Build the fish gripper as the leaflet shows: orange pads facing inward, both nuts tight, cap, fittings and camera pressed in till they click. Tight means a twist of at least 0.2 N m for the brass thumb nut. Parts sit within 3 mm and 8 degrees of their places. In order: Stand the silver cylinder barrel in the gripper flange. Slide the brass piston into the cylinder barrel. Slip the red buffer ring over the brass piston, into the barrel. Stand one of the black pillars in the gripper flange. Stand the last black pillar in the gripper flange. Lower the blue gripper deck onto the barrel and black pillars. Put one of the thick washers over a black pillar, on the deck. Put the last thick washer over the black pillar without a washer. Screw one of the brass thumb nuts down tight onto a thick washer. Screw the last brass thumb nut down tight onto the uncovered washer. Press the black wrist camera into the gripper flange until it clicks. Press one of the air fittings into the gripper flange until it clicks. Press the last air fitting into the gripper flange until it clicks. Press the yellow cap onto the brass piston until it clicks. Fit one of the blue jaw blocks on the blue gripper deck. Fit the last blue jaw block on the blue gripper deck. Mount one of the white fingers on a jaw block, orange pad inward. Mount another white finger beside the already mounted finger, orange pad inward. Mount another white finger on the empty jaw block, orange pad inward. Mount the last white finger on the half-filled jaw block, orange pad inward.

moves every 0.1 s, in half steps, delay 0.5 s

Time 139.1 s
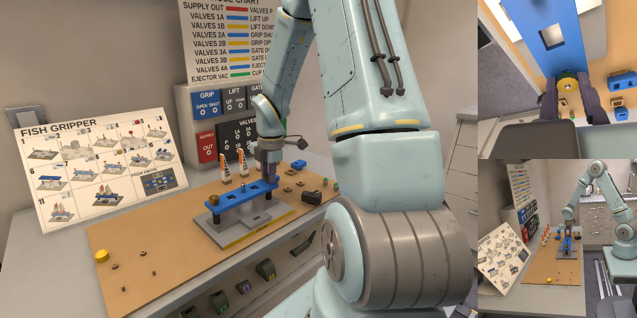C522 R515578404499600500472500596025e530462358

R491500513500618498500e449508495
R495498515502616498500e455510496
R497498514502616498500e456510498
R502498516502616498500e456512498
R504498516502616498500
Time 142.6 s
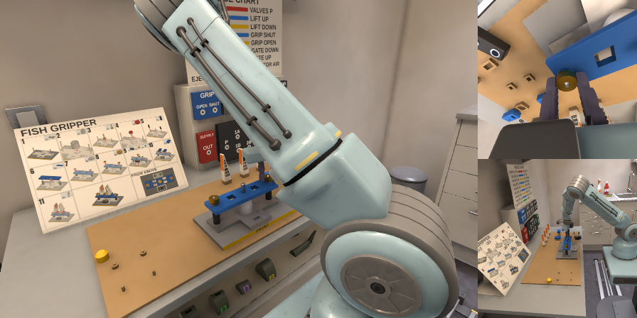C522 R517579408500600500403500474023e477482354

hold
R500500500500498500510
R500500500500498500509
hold
hold
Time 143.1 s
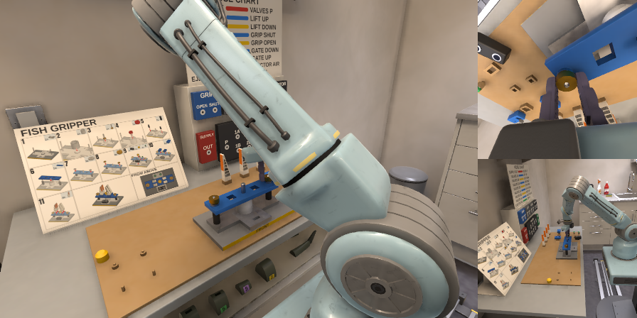C522 R517579408500600500403500474023e477482354

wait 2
R502490500
R504480502
R504472502
R502468500500496500537
R506476499500476500500
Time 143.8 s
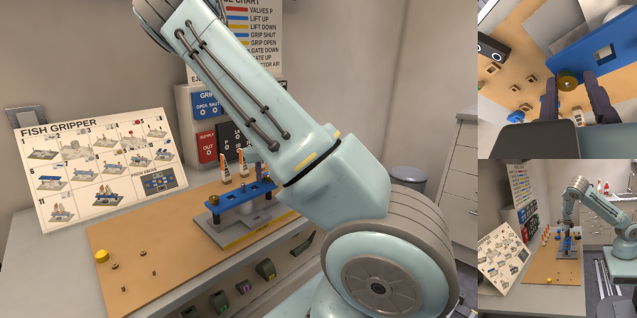C522 R517579408500600500404500473032e478482354

R514490501500454500500
R524500504500428500500
R530504503498406498500
R532510503498398498500
R533516505498396500500
